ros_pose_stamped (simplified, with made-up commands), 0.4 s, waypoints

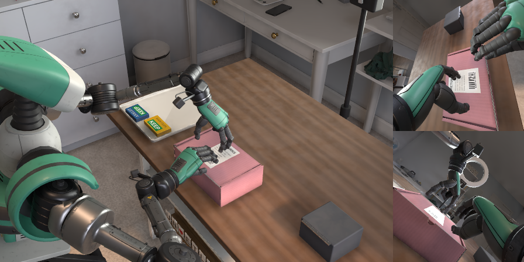R 503 -80 122, 79 13 -59, 55 25 79, 25, tips 15 27 125, 21 67 126, 4 67 125, -12 68 121, -28 69 109. L 569 11 115, -11 15 -98, -56 81 18, 73, tips 15 -4 124, 24 -89 126, 6 -94 126, -10 -40 66, -21 -39 60. Base. Camera 13 -1014 1042, 35 71 -60, 88 -47 -3
right_pose: {position: {x: 0.5029, y: -0.0797, z: 0.1219}, orientation: {x: 0.522, y: 0.724, z: 0.318, w: 0.319}}
right_gripper: {position: 0.0247}
right_thumb: {thumb_x: 0.0146, thumb_y: 0.0271, thumb_z: 0.1247}
right_index: {index_x: 0.0206, index_y: 0.0667, index_z: 0.1258}
right_middle: {middle_x: 0.0040, middle_y: 0.0668, middle_z: 0.1254}
right_ring: {ring_x: -0.0123, ring_y: 0.0677, ring_z: 0.1213}
right_little: {little_x: -0.0276, little_y: 0.0692, little_z: 0.1092}
left_pose: {position: {x: 0.5686, y: 0.0109, z: 0.1147}, orientation: {x: 0.297, y: -0.950, z: -0.088, w: 0.029}}
left_gripper: {position: 0.0727}
left_thumb: {thumb_x: 0.0150, thumb_y: -0.0040, thumb_z: 0.1244}
left_index: {index_x: 0.0236, index_y: -0.0890, index_z: 0.1257}
left_middle: {middle_x: 0.0057, middle_y: -0.0944, middle_z: 0.1261}
left_ring: {ring_x: -0.0102, ring_y: -0.0400, ring_z: 0.0660}
left_little: {little_x: -0.0212, little_y: -0.0389, little_z: 0.0597}
base: {forward: 0.0000, left: 0.0000, turn_left: 0.000}

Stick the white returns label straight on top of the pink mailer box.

right_pose: {position: {x: 0.5430, y: -0.1683, z: 0.1391}, orientation: {x: 0.572, y: 0.715, z: 0.290, w: 0.277}}
right_gripper: {position: 0.0751}
right_thumb: {thumb_x: 0.0146, thumb_y: -0.0006, thumb_z: 0.1248}
right_index: {index_x: 0.0206, index_y: 0.0942, index_z: 0.1260}
right_middle: {middle_x: 0.0039, middle_y: 0.0938, middle_z: 0.1255}
right_ring: {ring_x: -0.0123, ring_y: 0.0945, ring_z: 0.1215}
right_little: {little_x: -0.0274, little_y: 0.0946, little_z: 0.1069}
left_pose: {position: {x: 0.5546, y: 0.0109, z: 0.0987}, orientation: {x: 0.297, y: -0.950, z: -0.089, w: 0.030}}
left_gripper: {position: 0.0702}
left_thumb: {thumb_x: 0.0151, thumb_y: -0.0040, thumb_z: 0.1244}
left_middle: {middle_x: 0.0066, middle_y: -0.0902, middle_z: 0.1253}
left_ring: {ring_x: -0.0103, ring_y: -0.0399, ring_z: 0.0658}
left_little: {little_x: -0.0208, little_y: -0.0389, little_z: 0.0598}
base: {forward: -0.0002, left: 0.0001, turn_left: 0.001}
